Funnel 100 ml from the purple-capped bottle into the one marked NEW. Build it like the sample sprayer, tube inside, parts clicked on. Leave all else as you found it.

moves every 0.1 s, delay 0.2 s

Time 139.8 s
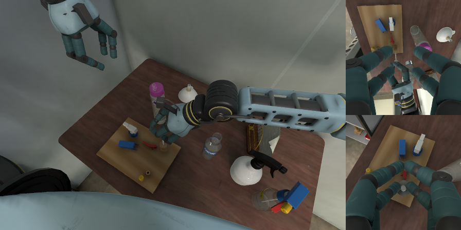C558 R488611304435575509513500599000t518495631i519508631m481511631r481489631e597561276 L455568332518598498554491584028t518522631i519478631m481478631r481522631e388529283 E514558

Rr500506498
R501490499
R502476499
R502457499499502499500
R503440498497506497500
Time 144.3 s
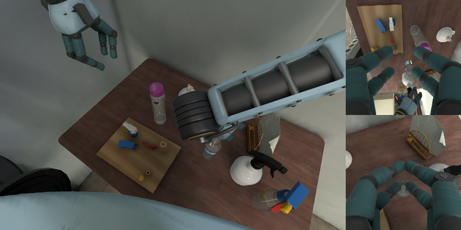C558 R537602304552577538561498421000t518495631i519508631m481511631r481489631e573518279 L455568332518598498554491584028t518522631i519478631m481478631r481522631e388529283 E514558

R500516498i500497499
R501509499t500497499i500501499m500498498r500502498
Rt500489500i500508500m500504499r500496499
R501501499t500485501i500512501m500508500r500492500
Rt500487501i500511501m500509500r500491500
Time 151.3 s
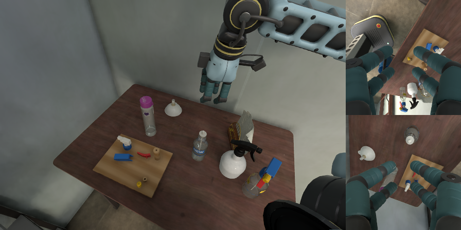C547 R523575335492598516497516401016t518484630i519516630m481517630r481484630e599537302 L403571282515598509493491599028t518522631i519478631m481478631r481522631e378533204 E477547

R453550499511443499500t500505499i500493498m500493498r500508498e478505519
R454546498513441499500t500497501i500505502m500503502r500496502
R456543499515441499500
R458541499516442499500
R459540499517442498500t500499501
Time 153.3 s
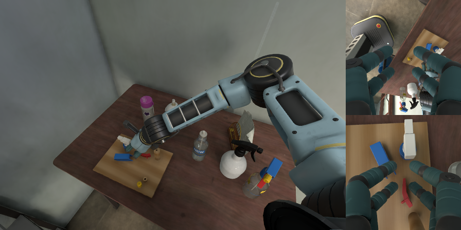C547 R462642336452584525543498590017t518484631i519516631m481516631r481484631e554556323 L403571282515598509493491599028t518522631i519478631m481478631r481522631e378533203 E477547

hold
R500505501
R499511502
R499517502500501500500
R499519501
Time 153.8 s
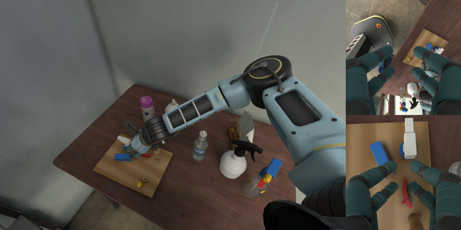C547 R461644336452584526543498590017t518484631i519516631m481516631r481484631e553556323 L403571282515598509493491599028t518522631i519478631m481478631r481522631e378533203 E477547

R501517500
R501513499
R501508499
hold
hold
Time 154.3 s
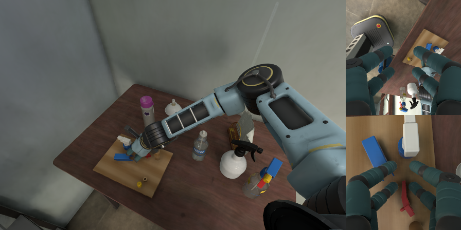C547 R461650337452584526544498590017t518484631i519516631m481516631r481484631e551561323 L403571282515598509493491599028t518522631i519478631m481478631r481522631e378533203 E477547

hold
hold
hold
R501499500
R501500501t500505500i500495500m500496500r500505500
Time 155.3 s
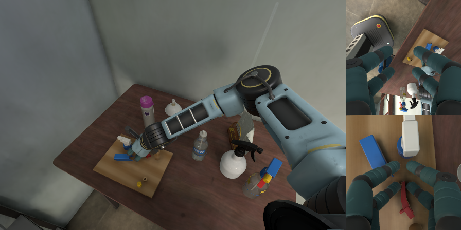C547 R461651337452584526544498590007t518489631i519512631m481512631r481488631e551562323 L403571282515598509493491599028t518522631i519478631m481478631r481522631e378533203 E477547

Rt500505500i500495500m500501500r500499500
Rt500503499i500496498m500495498r500505498
Rt500508495i500487493m500485493r500515493
Rt500503498i500495497m500493498r500507497
Rt500501499i500497498m500496498r500504498
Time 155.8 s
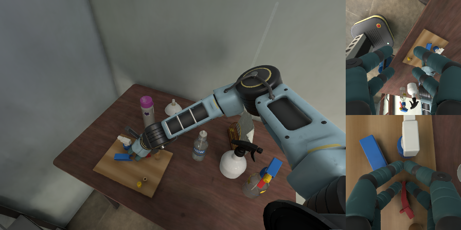C547 R461651337452584526544498590000t518494631i519507631m481510631r481491631e551562323 L403571282515598509493491599028t518522631i519478631m481478631r481522631e378533203 E477547

Rr500504498
hold
R502498500500502500500
R504495500500505500500
R507494501500513500500i500497499
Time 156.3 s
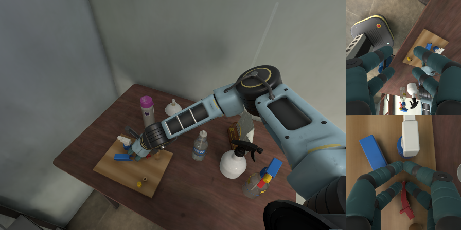C547 R461651337452584526544498590000t518494631i519507630m481510631r481491631e551562323 L403571282515598509493491599028t518522631i519478631m481478631r481522631e378533203 E477547

R511495502500521500500
R513498503500525500500
R512502502501523500500e499510498
R509503502501516500500t500501499i500498499m500496499r500504498e497506499
R505503500t500496500i500503500m500500499r500499500
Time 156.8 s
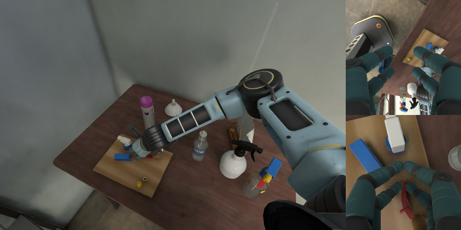C547 R464650338459584535562498578000t518494631i519507630m481510631r481491631e553564323 L403571282515598509493491599028t518522631i519478631m481478631r481522631e378533203 E477547

Rt500492500i500508500m500505500r500494500
Rt500491501i500509501m500506501r500493501
Rm500505501r500494500
hold
hold
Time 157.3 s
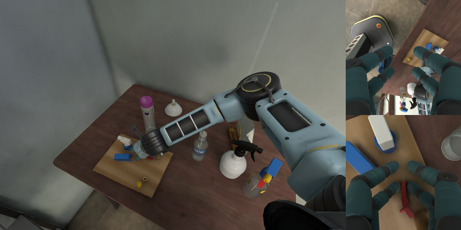C547 R466651339463584540570497571012t518486631i519514631m481515631r481486631e552566322 L403571282515598509493491599028t518522631i519478631m481478631r481522631e378533203 E477547

Ri500501500
hold
hold
R500500500496500496500
R500500501491499491500
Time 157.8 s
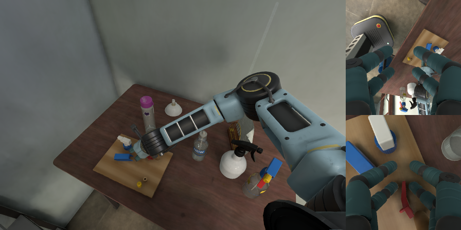C547 R466651339463584540570497571016t518484631i519516631m481516631r481483631e552566322 L403571282515598509493491599028t518522631i519478631m481478631r481522631e378533203 E477547

R499500502485498485500
R498500503480497481500
R497500503477497478500
R496499502476496478500
R496499499478497480500
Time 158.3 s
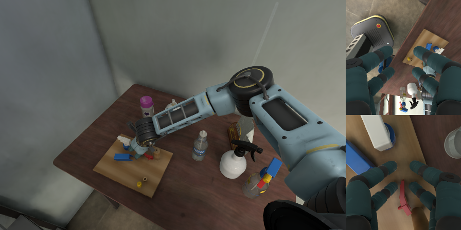C547 R466652340477594526568497573017t518484631i519517631m481516631r481483631e546562323 L403571282515598509493491599028t518522631i519478631m481478631r481522631e378533203 E477547

R497499498481497484500
R499500497488498490500
hold
hold
hold
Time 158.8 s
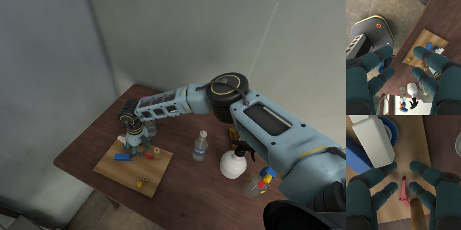C547 R465652339500600500565500576017t518484631i519517631m481516631r481483631e533565320 L403571282515598509493491599028t518522631i519478631m481478631r481522631e379533203 E477547

R501500499500500500500
hold
hold
hold
R501502500
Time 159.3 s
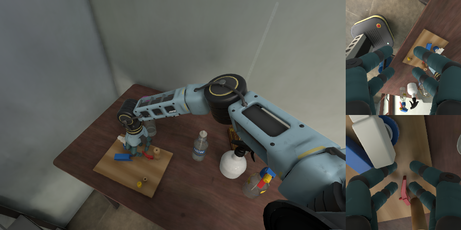C547 R465652339501600499565500576017t518484631i519517631m481516631r481483631e532565319 L403571282515598509493491599028t518522631i519478631m481478631r481522631e378533203 E477547

R501504501500499499500
R501504501
hold
hold
hold
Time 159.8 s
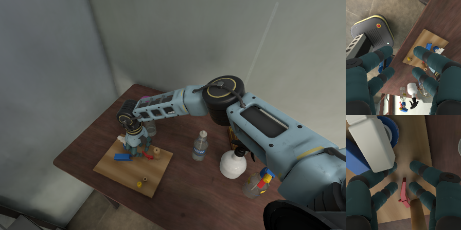C547 R465653339502600499564500577017t518484631i519517631m481516631r481483631e531566319 L403571282515598509493491599028t518522631i519478631m481478631r481522631e378533203 E477547

R501501500
R500501501t500506500i500495500m500494500r500505500
hold
Rt500506500i500495500m500494500r500505500
R501500499t500506500i500495500m500494500r500505500
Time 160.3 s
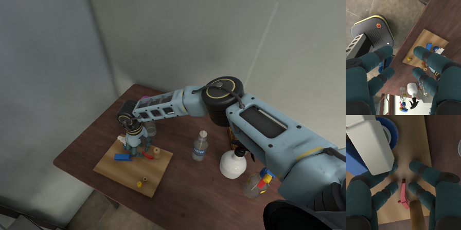C547 R465654340502600499564500577012t518487631i519515631m481514631r481485631e530566319 L403571282515598509493491599028t518522631i519478631m481478631r481522631e378533203 E477547

Rt500506500i500495500m500494500r500505500
Ri500495500m500497500r500502500
Ri500495500m500500499r500499500
Rt500505497i500493496m500491495r500509496
Rt500512493i500483490m500480489r500520490
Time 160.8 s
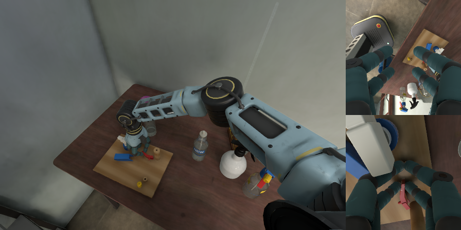C547 R464654340502600499564500577000t518494632i519508632m481509632r481489632e530567318 L403571282515598510493491599028t518522631i519478631m481478631r481522631e378533203 E477547

Rt500507496i500491495m500488495r500512495
Rt500502499i500497498m500494498r500505498
hold
Rt500501499
R501492500 L504499503500499499500t500499500i500503500m500502500r500498500
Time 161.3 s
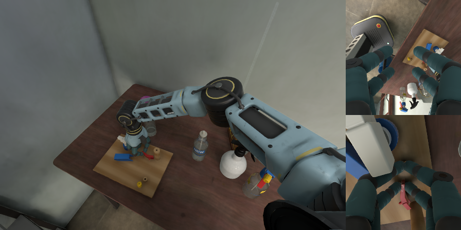C547 R464654340502600499564500577000t518496630i519508631m481508631r481490631e530567318 L403571282515598509493491599028t518522631i519478631m481478631r481522631e378533203 E477547

R501479500 L509499510499497497500t500495499i500509498m500508498r500492498
R499465497502496502500i500497499 L516499520498493492500t500499500i500503500m500503500r500498500
R497455494505489504500 L523499529497488487500t500501501i500499501m500499501r500501501
R493451488509480505500 L528498535495484483500i500496501
R489448482514471506500 L529498536494482481500
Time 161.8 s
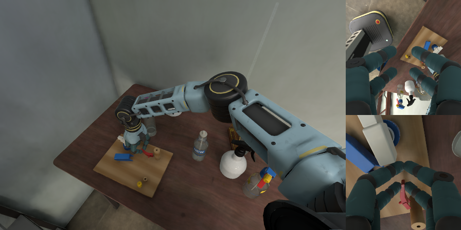C547 R464647340501600500563499578000t518495630i519508630m481508631r481490631e531564319 L406571286520598509489493599020t518519630i519483630m481482630r481518630e379531206 E477547

R486448477518463507500 L528498536492481479500
R484449474522458506500 L526499534491481478500r500501500
R483452473524456504500 L525499533490481478500e507498533
R482454473526456502500 L525499533490481478500e507501532
R483456473528457499500 L525499532488482479500e508503533
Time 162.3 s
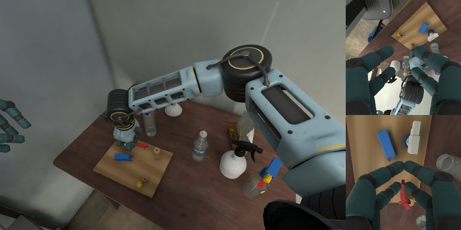C547 R459627333488597520524483596000t518495630i519508630m481508631r481490631e538550322 L417571300543590506465510593026t518521631i519479631m481480631r481521631e381527219 E477547

R483457473530458497500 L526500532487483479500e509506534
R482458473532459495500 L528500533486484479500e511507536
R481457472533460493500 L530502535485484479500
R480455471535462491500 L533504534485486480500
R478451469536464489500 L536508532486488482500
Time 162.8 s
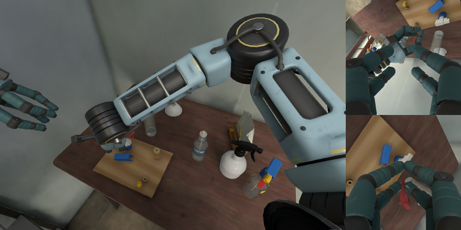C547 R451610323470584545469447579000t518495630i519508630m481508631r481490631e536536319 L427571313566575504452538579026t518521631i519479631m481480631r481521631e384528232 E477547

R479451469534469489500 L536512525489491486500
R480454471529476490500 L532514515
R485465477521484493500 L525513506
R492479486
R497490494
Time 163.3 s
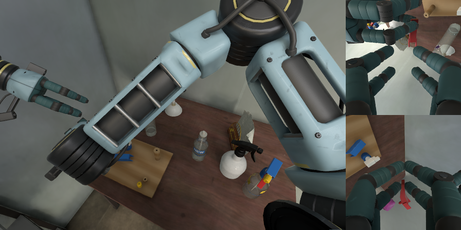C547 R442591312456564563435429528000t518495630i519508630m481508631r481490631e527521309 L440574324579561502452559565026t518521631i519479631m481480631r481521631e389533245 E477547

L503501500
Ri500496499
R501499500500500500500
hold
hold
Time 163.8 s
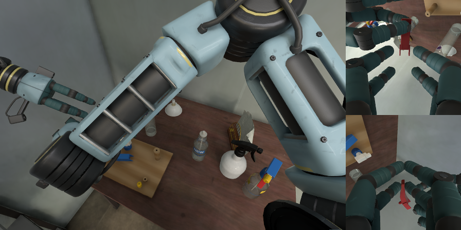C547 R440587310455561565432429520000t518495630i519508631m481508631r481490631e524518306 L443576324579561503452560564026t518521631i519479631m481480631r481521631e390534246 E477547

R502500499
R502500499
L504501500500501499500
L506504501501502499500
L509506501
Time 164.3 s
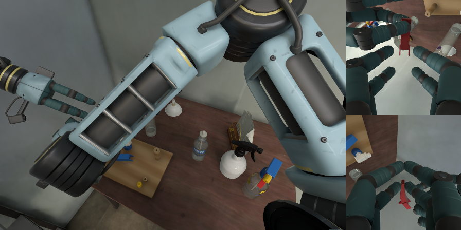C547 R440587310455561565432429520000t518495630i519508631m481508631r481490631e524518306 L443576324579561503452559564026t518521631i519479631m481480631r481521631e390534246 E477547

L511507501501502499500
L511506500
L510505500
L507503499500500500500
L504502499
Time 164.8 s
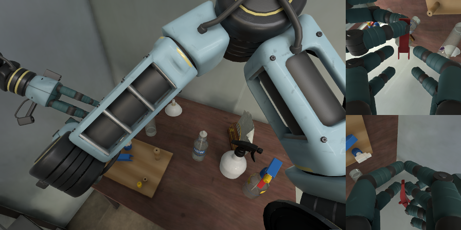C547 R440587309455561565432429520000t518495630i519508631m481508631r481490631e524518306 L446578324580560502455560566026t518521631i519479631m481480631r481521631e390536248 E477547

Ri500497498
Lt500496500i500504500m500504500r500496500
Lt500494500i500505500m500505500r500495500
Li500505500m500505500r500495500
Lt500494500i500505500m500505500r500495500
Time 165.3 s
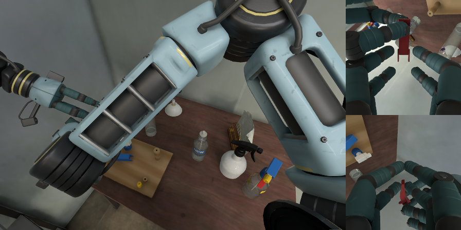C547 R440587309455561565432429520000t518495630i519508630m481508631r481490631e524518306 L447579325580559502455560566022t518519631i519480631m481481631r481519631e390536248 E477547

Lt500494500i500505500m500505500r500495500
Lt500499500i500501500m500505500r500495500
Lm500505500r500495500
Lm500505500r500495500
Li500501499m500505500r500495500
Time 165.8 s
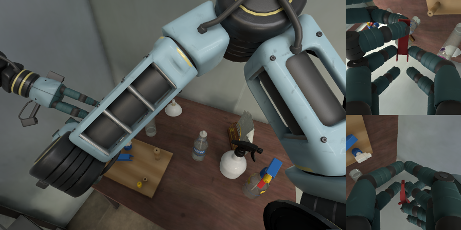C547 R440587309455561565432429520000t518495630i519508630m481508631r481490631e524518306 L447579325580559502455560566015t518515632i519483632m481488631r481512631e390536248 E477547

Lm500505500r500495500
Lt500495498i500506498m500505498r500496498
Lt500482492i500526488m500522487r500478487
Lt500472484i500540474m500536471r500464472
Lt500468479i500545464m500540462r500460463
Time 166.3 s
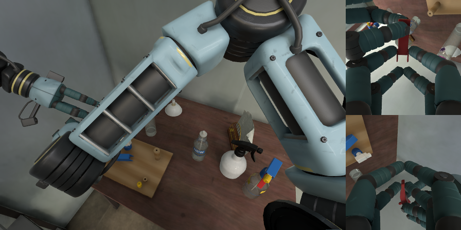C547 R440587309455561565432429520000t518495630i519508630m481508631r481490631e524518306 L447579325580559502455560566013t518514631i519484631m481494631r481507631e390536248 E477547

Lm500539463r500461464
Rt500499500i500499500m500496499r500504499 Lt501470481m500539464
Rt500493500i500505500m500503499r500498499
Rt500488501i500509501m500508500r500494500
Rt500489501i500510501m500509500r500493500
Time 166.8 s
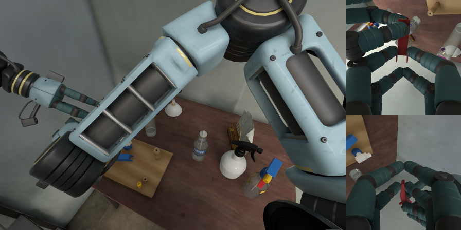C547 R440587309455561565432429520000t518494630i519508630m481508631r481489631e524518306 L447579325580559502455560566010t518512630i519485631m481496630r481505630e390536248 E477547

hold
Rt500498500i500503500r500497500
hold
hold
hold
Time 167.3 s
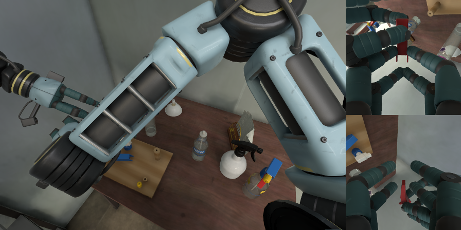C547 R440587309455561565432429520020t518482631i519518631m481517631r481482631e524518306 L447579325580559502455560566010t519512630i519485631m481496630r481505630e390536248 E477547

hold
hold
L502499500
hold
hold
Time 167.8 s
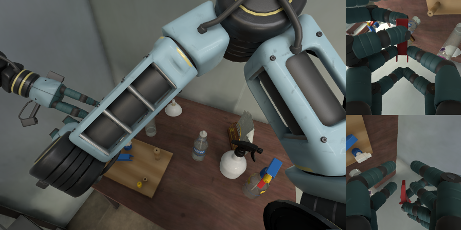C547 R440587309455561565432429520019t518482631i519518631m481518631r481482631e524518306 L447579325580559502455560566010t519512630i519485631m481496630r481505630e390536248 E477547

L502500499
hold
hold
hold
R507491490 L492491495501500503500t499471482i501545463
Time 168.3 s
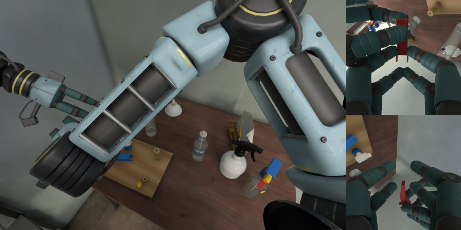C547 R440587309455561565432429520019t518482631i519518631m481518631r481482631e524518306 L447579325580559502455560566010t519512630i519485631m481496630r481505630e391536248 E477547

R514486485t500496500i500504500m500504500r500496500e508488495 L482482488502501507500
R521497493 L469470474506503516500
R524518510 L460464461509505524500e490465458
R522539530497502500500 L453466452510507531500e490463449
R516551543492505502500 L448472447510508534500e491469445
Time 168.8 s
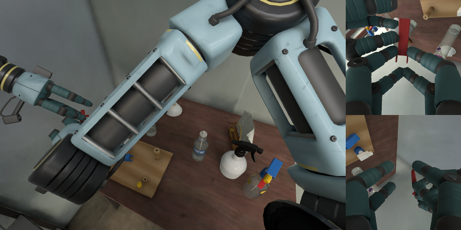C547 R444585307455561565432429519026t518479631i519521631m481523632r481479631e526515305 L441574320574567503450553569010t518512630i519485631m481496630r481505630e389533244 E477547

R511550545482513505500 L446482445509508534500e490479443
R507544541473521507500 L446490443508509533500e487495443
R505536534466528508500 L447500441506509531500e485509445
R504531529464532508500 L450509441504508528500e483524448
R503527526464534506500 L458515447503507523500e485531456
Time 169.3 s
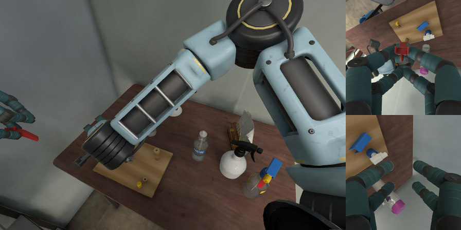C547 R449603322461571558440432543027t518478631i519522631m481522631r481478631e532525313 L419566299540591509442518579010t518512630i519485631m481496630r481505630e384522221 E477547

R503526525465536504500 L468517457501505517500
R503525524467538502500 L481512473500503511500
R503526524469540500500 L491507486
R503526524471541498500
R503528524473540495500
